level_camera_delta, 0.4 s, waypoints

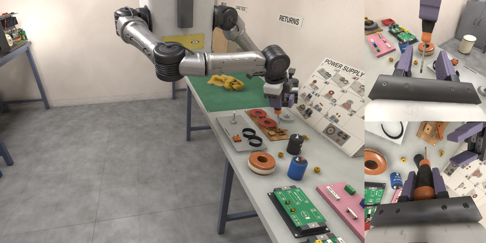R 344 367 747, 33 92 21, 54 -36 76, 29. L 404 413 829, -50 1 -87, -85 21 49, 46. Base. Camera 1429, 0 52 85, 100 0 0

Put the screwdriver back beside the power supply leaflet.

R505514499495483493471 L500500500501500500500 B500500500
